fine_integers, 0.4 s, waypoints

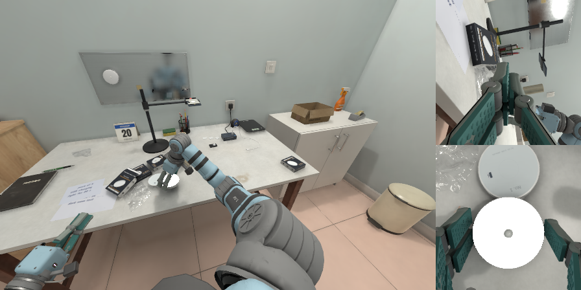R 488 -391 51, 40 6 -91, 12 -99 -1, 81. L 583 -104 78, 45 -89 3, -17 -6 98, 0. Camera 63 -79 535, 41 -74 -53, -88 -48 0
48778,-39051,5068,-30368,-1854,-6441,8084,58271,-10417,7811,15516,2206,5121,0

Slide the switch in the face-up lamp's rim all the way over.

48380,-39663,2178,-30411,-2255,-6175,7127,58286,-10381,7810,15530,2216,5121,0
